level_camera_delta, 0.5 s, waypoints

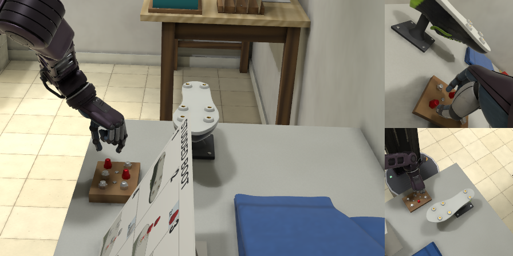R -152 629 1220, 0 100 -1, 99 0 -14, 17, tips 13 18 105, 13 60 105, 6 36 63, -8 33 56, -17 33 50. Base. Camera 1499, 2 43 90, 100 -4 0

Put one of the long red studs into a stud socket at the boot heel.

R498539502500504500501t500500500i500500500m500501500r500500500l500500500 B500500500
